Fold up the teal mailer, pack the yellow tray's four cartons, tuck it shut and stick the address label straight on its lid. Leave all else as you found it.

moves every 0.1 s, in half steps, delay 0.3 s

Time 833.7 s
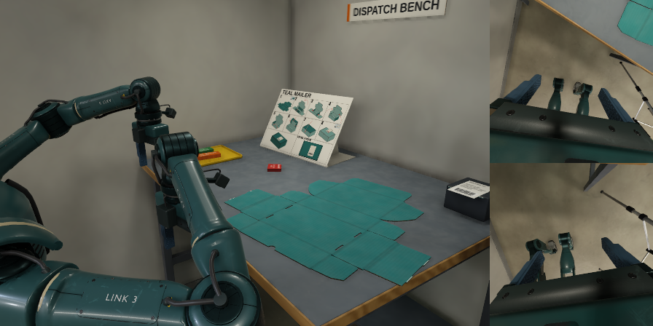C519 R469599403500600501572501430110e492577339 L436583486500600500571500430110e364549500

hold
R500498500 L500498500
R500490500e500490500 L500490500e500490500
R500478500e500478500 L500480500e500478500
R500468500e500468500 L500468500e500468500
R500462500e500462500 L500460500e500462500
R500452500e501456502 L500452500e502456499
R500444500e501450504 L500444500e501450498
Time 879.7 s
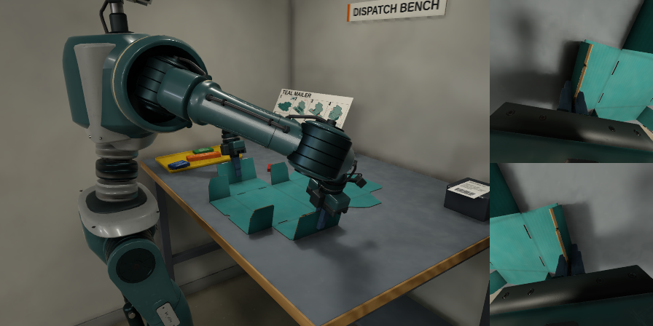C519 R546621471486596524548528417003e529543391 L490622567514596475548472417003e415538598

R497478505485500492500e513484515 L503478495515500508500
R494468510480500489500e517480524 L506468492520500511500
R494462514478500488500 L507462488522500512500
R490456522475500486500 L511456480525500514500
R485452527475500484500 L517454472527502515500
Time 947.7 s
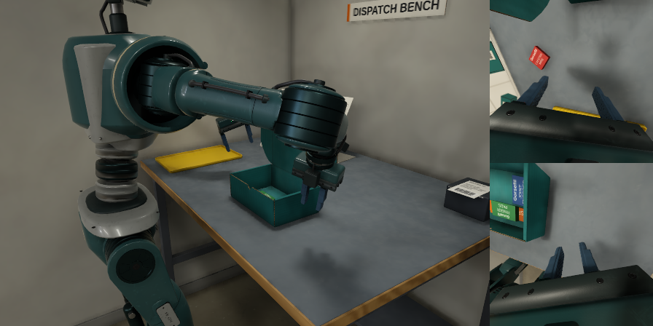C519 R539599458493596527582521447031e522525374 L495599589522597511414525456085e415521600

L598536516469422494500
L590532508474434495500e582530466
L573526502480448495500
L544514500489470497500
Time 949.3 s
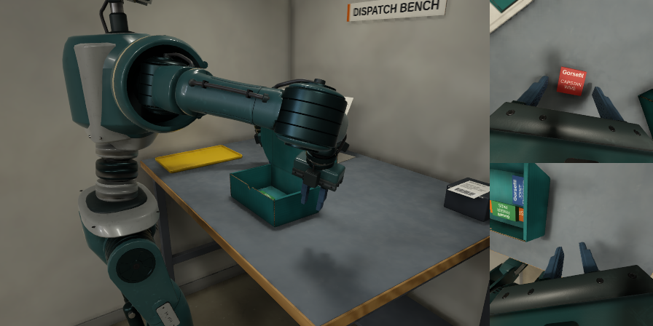C519 R539599458493596527582521447031e522525374 L526621598526597496485500401085e443539588

hold
hold
L500500500502500499460
L500500500502500499460
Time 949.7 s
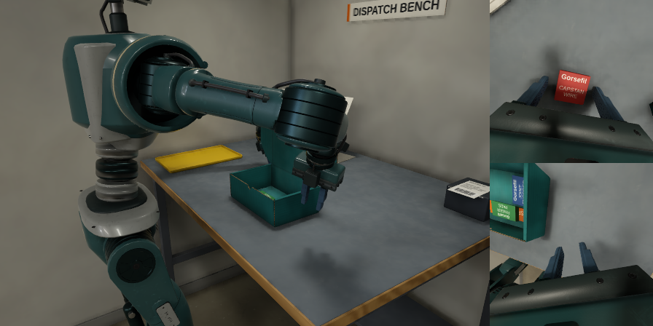C519 R539599458493596527582521447031e522525374 L527626598526597496486500401085e446542586

L500500500500500500460
L500500500500500500460
L500500500500500500460
L500500500500500500490
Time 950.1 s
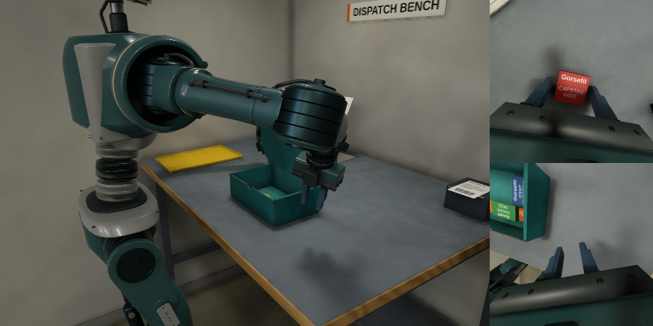C519 R539599458493596527582521447031e522525374 L527626598526597497486501401061e445542586

L500500500500500500490
L500500500500500500490
hold
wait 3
L496468499
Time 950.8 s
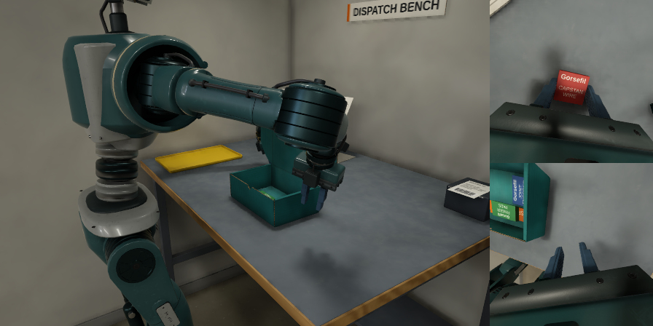C519 R539599458493596527582521447031e522525374 L527626598526597497486501401053e445542586

L485440500e475456530
L459432501500496500500
L427448498498492501500
L408458491498488501500
L403462480498486501500
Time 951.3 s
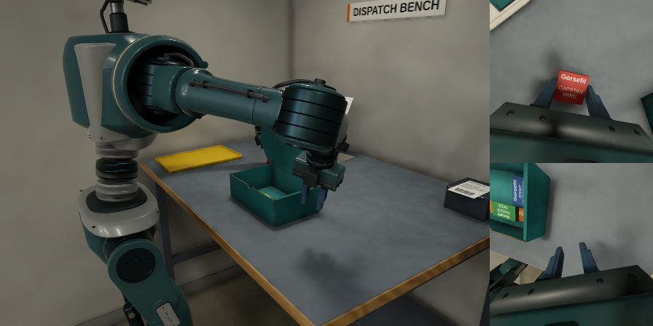C519 R539599458493596527582521447031e522525374 L523617598526597498487501401053e440534591

L413460458498484501500
L426458438498482501500
L449460417498478501500e463472508
L471462404500478500500e492480502
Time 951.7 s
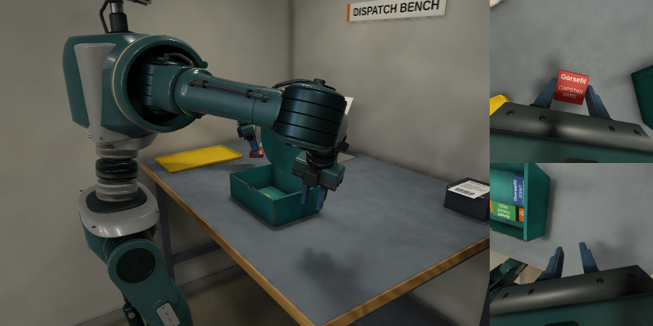C519 R539599458493596527582521447031e522525374 L507609595526596500496501400053e424529598

L494468398501478502500e524490497
L510474395498478501500e548496493
L524480395498478501500
L533482395500478500500
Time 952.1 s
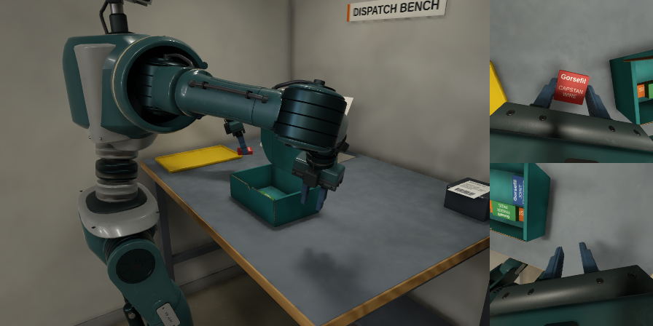C519 R539599458493596527582521447031e522525374 L497601578526596504511501401053e415524600

L542490399500478500500
L548496399500476500500
L554502404498474501500e606512447
L555510409498474499500e598514441
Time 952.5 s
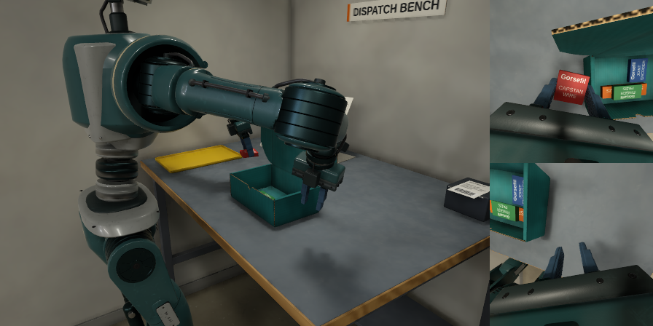C519 R539599458493596527582521447031e522525374 L502597557525596508526501403053e428524597

L555524422499476498500e586520438
L549542436500480500500
L531570464500488500500
L513594486
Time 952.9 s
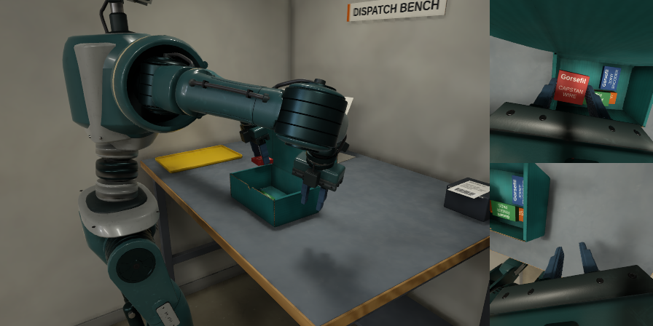C519 R539599458493596527582521447031e522525374 L513598537523597512544500410053e449527587

L500596500
L499582502499500498500e498542486
L499562502e501528487
L501544502500500500514
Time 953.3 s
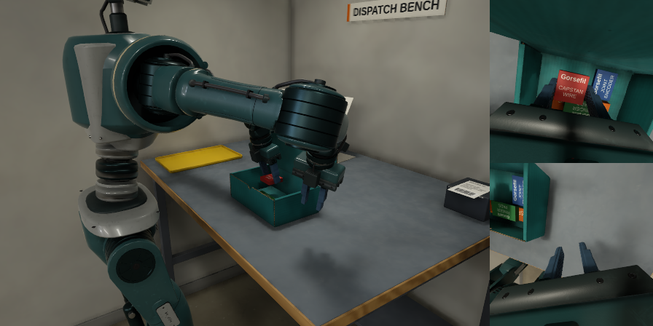C519 R539599458493596527582521447031e522525374 L519616530522597513550500414053e459538576

L499524502500500500513
hold
hold
L500500500
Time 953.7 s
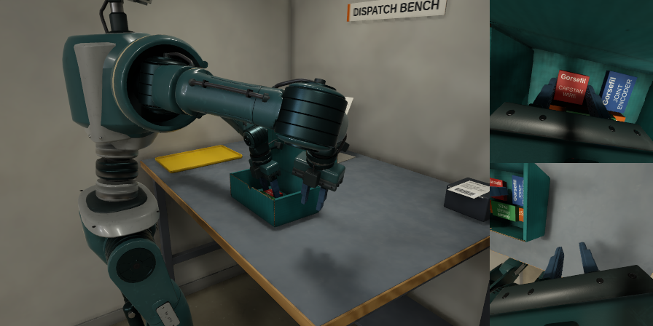C519 R539599458493596527582521447031e522525374 L519626530523596513551500414064e459543574

hold
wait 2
L500466500
L499430498
L502400499
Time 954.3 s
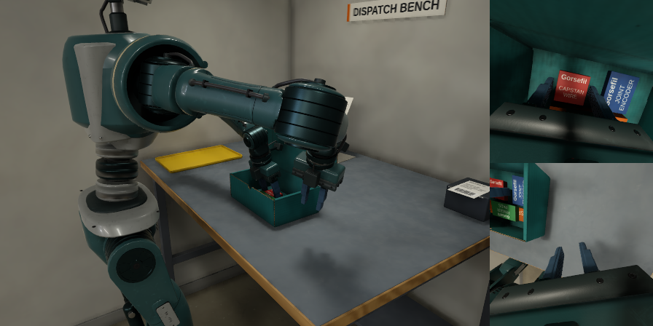C519 R539599458493596527582521447031e522525374 L519626530523596513550500414066e459543574

L496396501e498442521
L483404513e485444529
L464424529e466452541
L441448548e441464554
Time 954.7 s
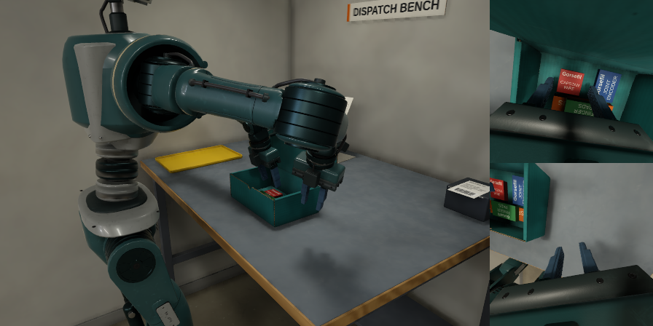C519 R539599458493596527582521447031e522525374 L519611530523596513550500414066e458537577

L428464560498502501500e421472560
L430476559499504502500
L447484548
L470492527501502502500
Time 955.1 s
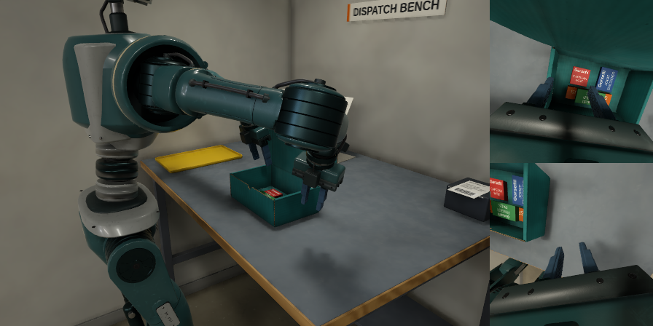C519 R539599458493596527582521447031e522525374 L508596539523596513550500413066e447526588

hold
hold
hold
L501500502
